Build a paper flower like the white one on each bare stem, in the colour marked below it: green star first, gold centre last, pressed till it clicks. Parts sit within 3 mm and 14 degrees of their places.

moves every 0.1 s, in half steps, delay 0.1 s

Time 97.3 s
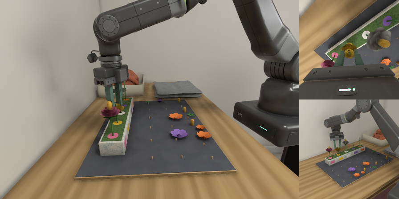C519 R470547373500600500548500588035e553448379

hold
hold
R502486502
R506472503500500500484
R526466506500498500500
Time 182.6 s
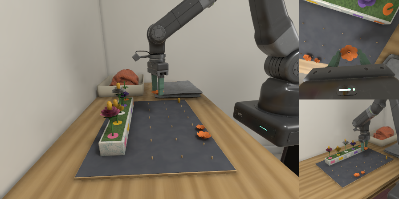C519 R505548416501600500464500593055e574429399

R423456550500488502500
R421458549500488500500
R417462549502488500500
R416468547502490500500
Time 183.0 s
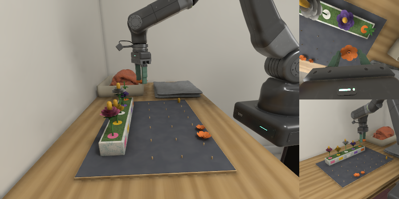C519 R487538427501600499456501590055e567434404

R422480537500490502500
R431492528500490502500
R452500516
R475506506500496500500
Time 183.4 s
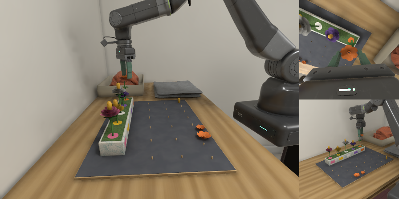C519 R471535435500600500449501586055e555444409

R492506501
R500508500
hold
R502500498
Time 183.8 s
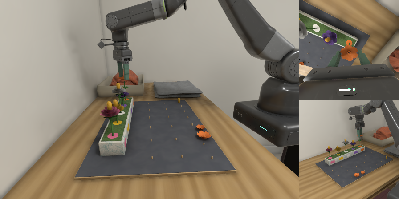C519 R469537435501600499448501586055e552447409

hold
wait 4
R502502498
R500506498
R500506498
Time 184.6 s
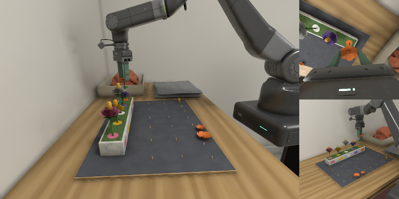C519 R469538435501600500448501586055e552447409

R502504500
R504502500
R502504498
R502510498
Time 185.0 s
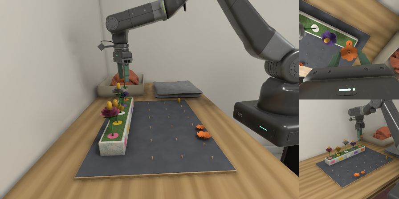C519 R468539435500600500448501586055e551448409

R502518498
R502524500
R502526500500500500509
R502516498
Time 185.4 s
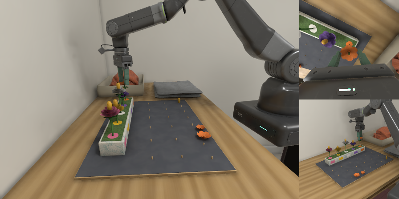C519 R468544435501600500448501586055e550449409

R502504498
hold
hold
hold
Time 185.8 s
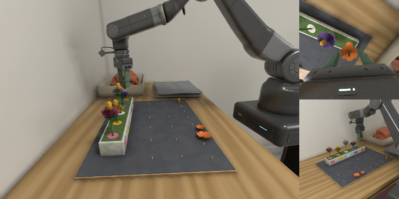C519 R468545435501600499448501586064e550450410

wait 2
R502484500
R504470496502500502487
R519458484
R537454465500498500500
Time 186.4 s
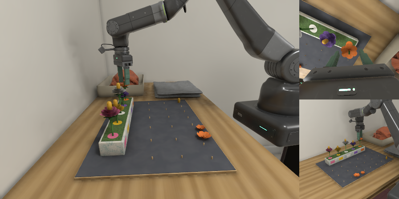C519 R469541435500600500448500586064e551449409

R557464447500496500500
R572484432500496500500
R577498426
R577506426500496498500
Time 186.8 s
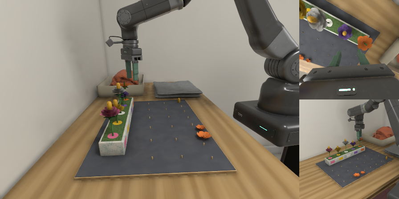C519 R482535422499600500446499584051e562438404

R577514426
R577518426498496500500
R576520428
R576524430500496500500
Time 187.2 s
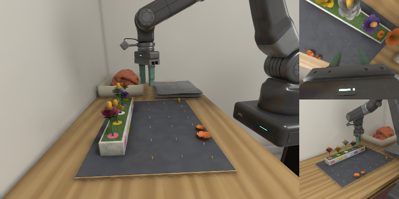C519 R498539406500600500444500583051e573429397

R576526430
R574528430500496500500
R574532430
R572534430498496498500
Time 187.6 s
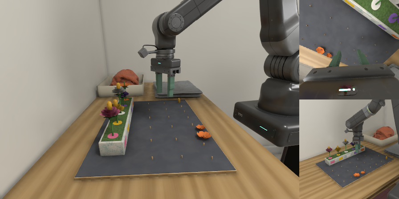C519 R514545390499600501442499581051e583425390

R572536432498496498500
R572538434500496500500
R572542434
R568546436498498500500
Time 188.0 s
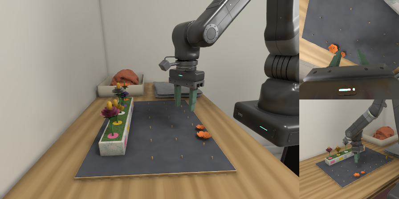C519 R530554375500600501440499580051e588423383

R561550445498496500500
R550548456
R530536475
R511522493
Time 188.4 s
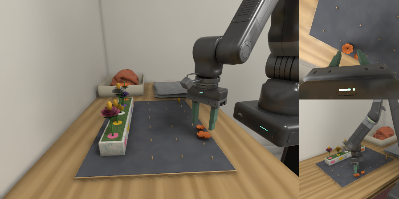C519 R542564364500600500438499579051e588425374

R500510500
hold
hold
R502498502
hold
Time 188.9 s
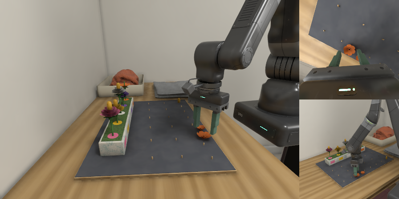C519 R542567363500600500438500579051e586427372

hold
R500500502
hold
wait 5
R502512502500498500500
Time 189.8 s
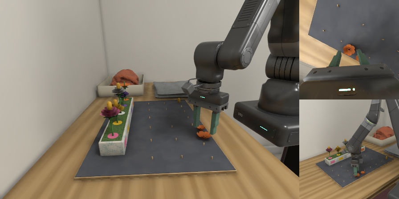C519 R542567364500600500438500579051e586427372

R502524502
R502526500500498500500
R500520500
R502510502
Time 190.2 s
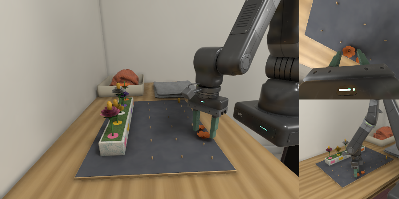C519 R542571364500600500437500578051e583429370

hold
hold
R502500500500500500497
hold
hold
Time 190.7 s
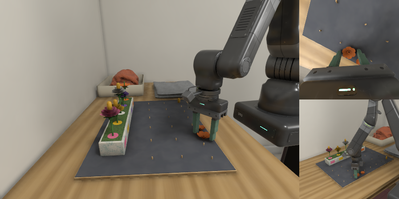C519 R542572364500600500437500578051e582430369

R500500500500500500497
hold
R500500500500500500497
hold
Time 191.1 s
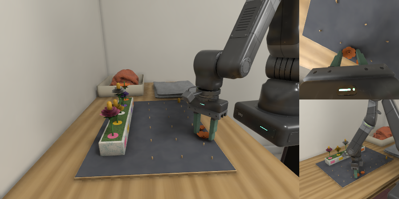C519 R542572364500600500437500578045e581430369

R502500502
R502498502
R502486500
R500472502498500500497
R489452513498504500509
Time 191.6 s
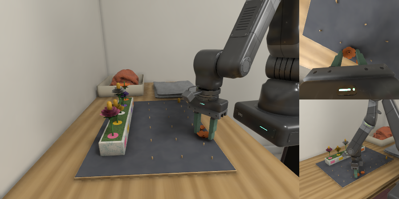C519 R542571364500600500437500578042e582429370

R476436526500510500497
R458436543500514500496
R445442555500516500509
R436450565500518500509
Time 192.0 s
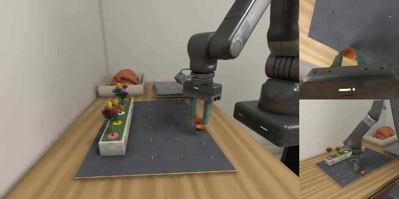C519 R537559369500600500442500582041e588424378

R432456568502518500500
R432464566502518500497
R458480541502510500497
R489494513
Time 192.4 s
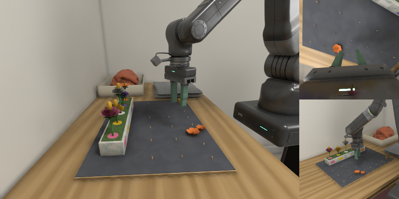C519 R522549383500600500454500589040e586424386

R502498500500500502497
hold
R502500500500500500500
R502500500500500500497
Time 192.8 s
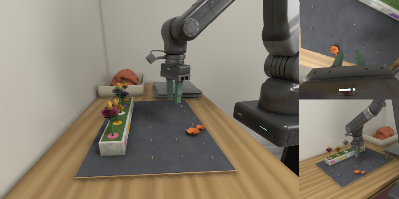C519 R520549385500600500455500589037e585424387

R502498500500500500497
hold
hold
hold
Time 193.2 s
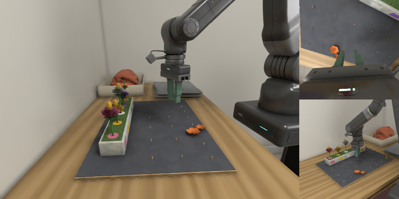C519 R520549385500600500455500589030e585424387

R502500500500500500497
hold
R502498500500500500497
hold
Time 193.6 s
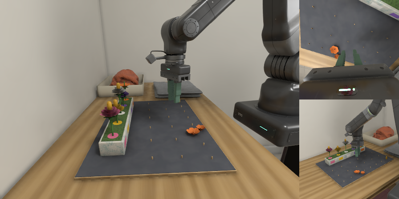C519 R520549385500600500455500589021e585424387

R502498502500500502497
hold
R502500500500500500497
hold
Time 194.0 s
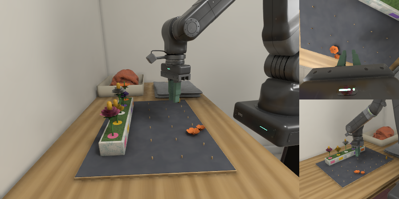C519 R520549385500600500455500589015e585424387

R500498500500500500497
hold
R502498500500500500497
hold
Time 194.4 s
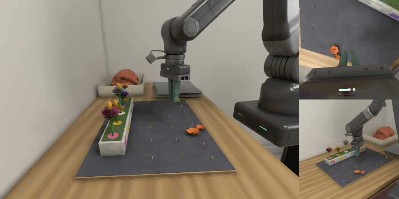C519 R520549385500600500455500589008e585424387

R502500500500500500497
hold
R502494500500500500537
R502480500
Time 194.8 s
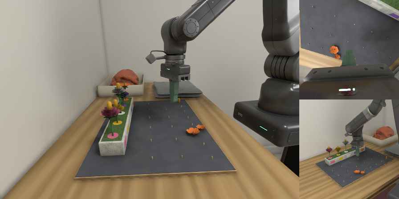C519 R520549385500600500455500589000e585424387

R511480493500498500540
R526496478500496500540
R541522461500494500540
R555546449500490500500
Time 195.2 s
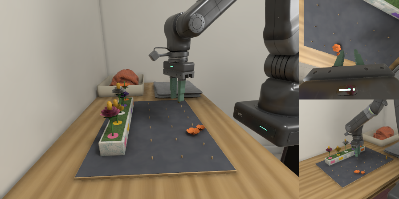C519 R524547382500600500453500588042e588423387

R557564447500488500500
R548576454500488500500
R533570469500490500500
R517548487
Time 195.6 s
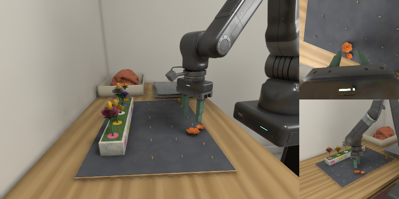C519 R534562371500600501446500584049e586425379

R506524499
R502508502
hold
hold
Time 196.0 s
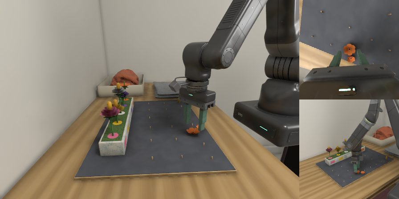C519 R535567370500600500445500583049e582428375

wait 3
R498512502497498494500
R496522502495496488500
R498524500495498488500
R502520500497498492500
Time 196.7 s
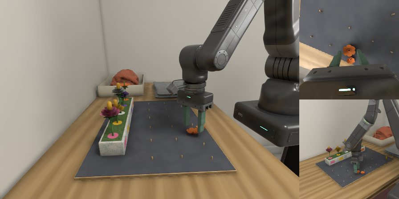C519 R535569370505600498444504583049e578430375

R504512502
R502502500500500500500
R502498500
R502498500500500500497
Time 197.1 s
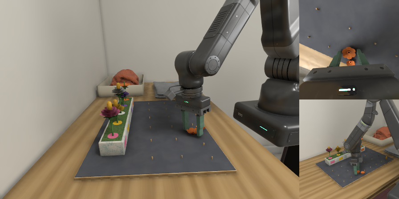C519 R535572370509600497443507582049e574432374

R502500502500500500496
hold
R502498500
hold
R502498500500500500497
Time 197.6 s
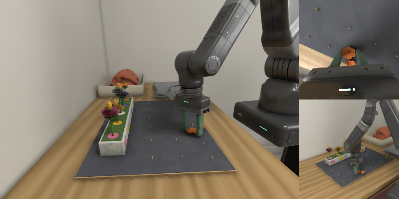C519 R535572370509600497443507582045e574432374

hold
R502500502500500500497
R502498502500500502500
R498496502503500510500
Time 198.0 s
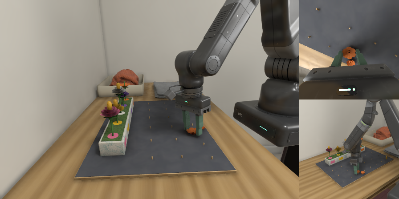C519 R535572370509600497443507582042e574432374

R498490502505500516496
R500480500503500512509
R498470504502502504497
R485458515500504502500
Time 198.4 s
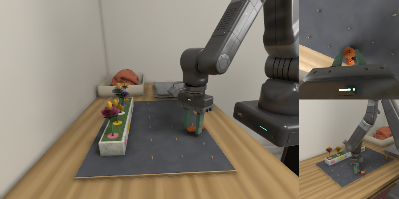C519 R535570370501600500443501582039e578430374

R473448530500508500500
R456444546500514500500
R441448559500516500500
R434452567500518500497
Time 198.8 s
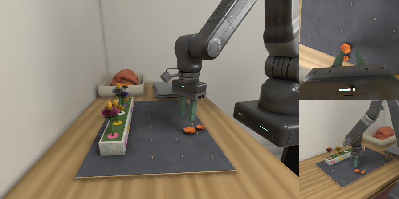C519 R528559376500600500449500586036e583426381

R432456568500518500500
R438464563502516500497
R465480537
R491494509500502500497
